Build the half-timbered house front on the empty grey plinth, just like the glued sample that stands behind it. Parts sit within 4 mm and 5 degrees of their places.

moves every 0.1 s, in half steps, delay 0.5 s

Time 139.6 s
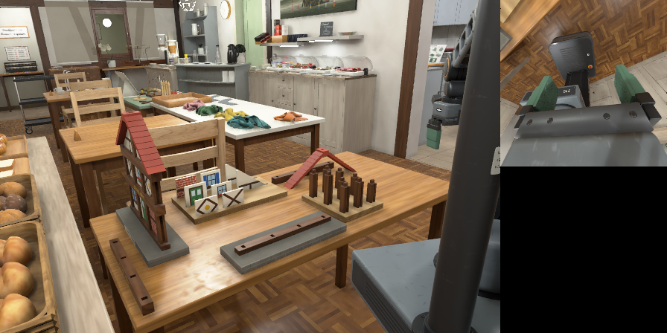C519 R628567476500600500598500518094e605480403

hold
R490504503500498500500
R475508508500496500460
R454516515500492500460
R435524521500488500460
R416532527500486500464
R402536530500482500500
R397538532501482502500
R395538534501482502500
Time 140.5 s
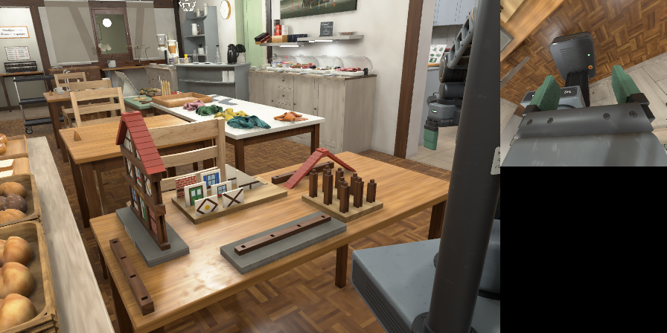C519 R624568477500600499598500520081e605480403

R395538534501482502500
R394538535501480502500
R395538532500480500500
R397540534500482500500
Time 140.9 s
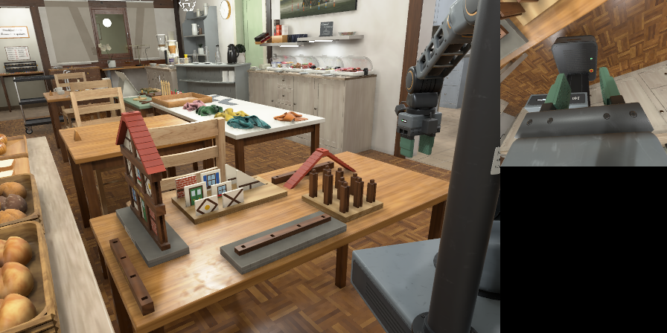C519 R606575483500600499595500532045e602482409

R414540528501486502500
R439538520501490502500
R464530512501494502500
R484522508501496502500
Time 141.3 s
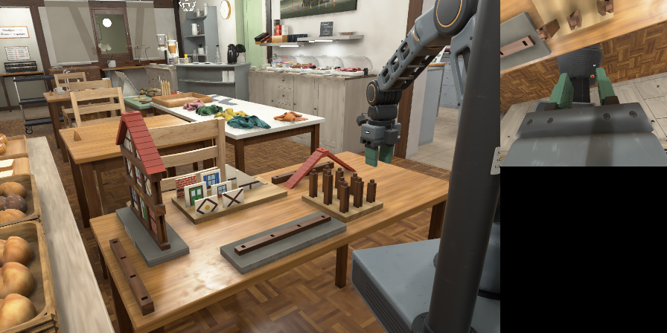C519 R583583490500600499590500544041e596485419

R495514504
hold
R500504500
hold
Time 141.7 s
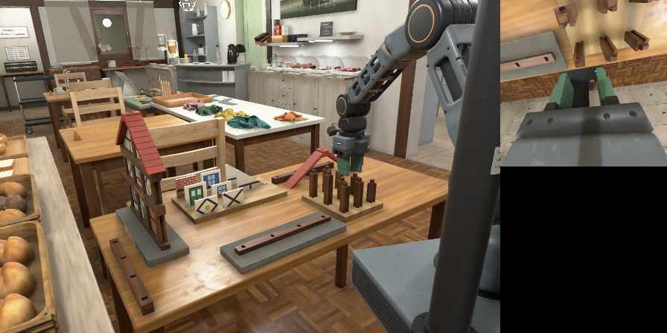C519 R567592495501600499585500553041e588492429

hold
R500502500
R499516498502500499500
R499532496
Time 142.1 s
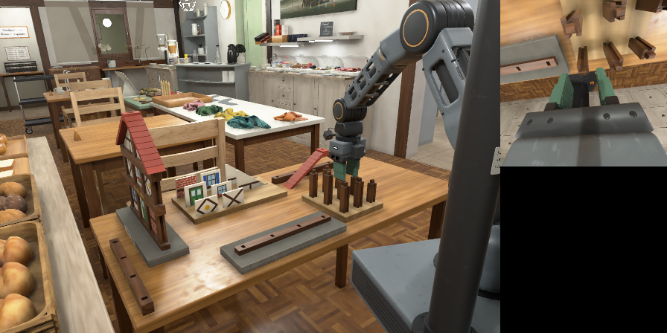C519 R566594496500600499584501554041e587493431

R499542498
R500544500
R500536500
R500526500500502500460
R500518500
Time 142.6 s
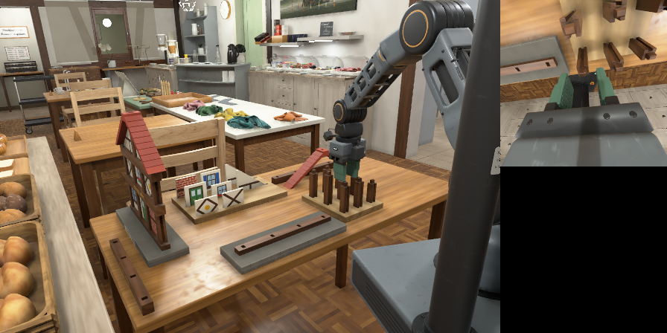C519 R566596496500600500584500554041e586494431

R500512500
hold
hold
hold
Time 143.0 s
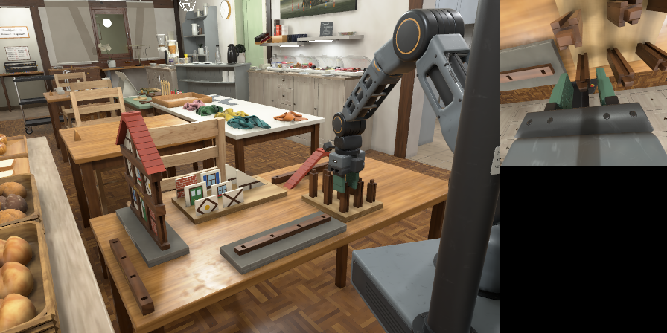C519 R566605495500600500584500554041e585497435

hold
hold
hold
R500482500
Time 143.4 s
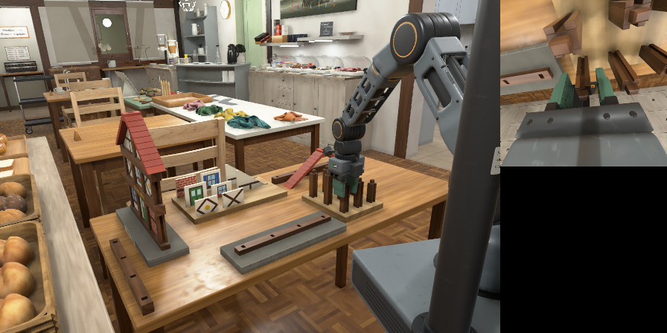C519 R565608495500600500585500553035e585498437

R499462498500498500500
R494442494500494500500
R484436489500490500500
R467446477500480500500
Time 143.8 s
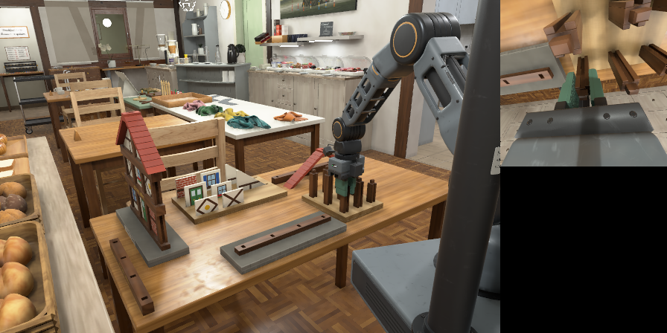C519 R565608495500600500585500553020e585498437

R450464464500470500500
R427482450500458500500
R414494442500448500500
R405500436498444501500
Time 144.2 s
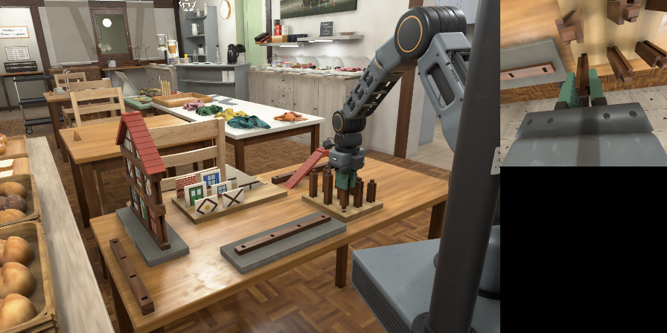C519 R565600495500600500584500555020e586495433

R405498434498442501500
R402500433500442500500
R403500435500442500500
R405500436498442501500
